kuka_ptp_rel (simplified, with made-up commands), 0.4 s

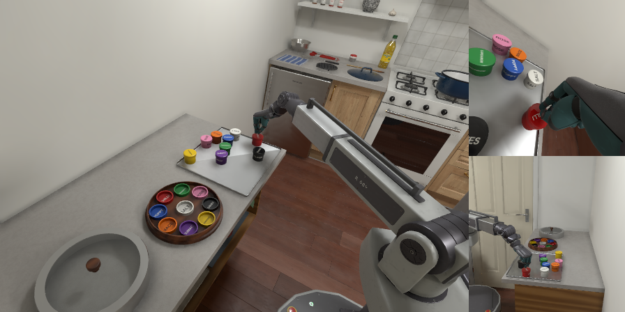R joints 60 93 190 14 -58 -24, 477 -641 937, 0 0 -100, 77 -64 1, 0, tips 16 46 121, 24 55 121, 5 49 122, -8 29 65, -17 31 58. Torso joints 601. Camera 508 419 1565, 5 -80 -60, -99 -13 9

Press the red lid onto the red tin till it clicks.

PTP_REL {A1 0.06, A2 -0.06, A3 -0.2, A4 0.05, A5 0.04, A6 -0.09}
SET_middle({middle_x 0.2, middle_y 1.0, middle_z 0.1})
SET_ring({ring_x 0.5, ring_y -0.1, ring_z 2.5})
SET_little({little_x 0.2, little_y 0.9, little_z 2.4})
